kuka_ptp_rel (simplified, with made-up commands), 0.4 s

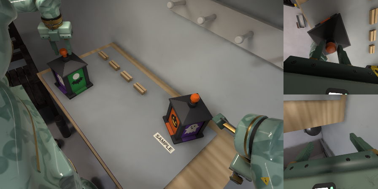R joints 93 68 -70 118 -144 113 -89, 506 -343 244, 43 -10 -90, 89 19 41, 110. L joints 99 89 -76 128 -125 125 53, 345 391 217, 1 -1 -100, 84 -55 1, 41. Torso joints 300. Base. Camera 162 -286 695, 46 47 -76, 76 -65 6

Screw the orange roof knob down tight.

L: PTP_REL {A1 -2.72, A2 0.00, A3 2.85, A4 0.23, A5 -0.33, A6 0.17, A7 46.10}
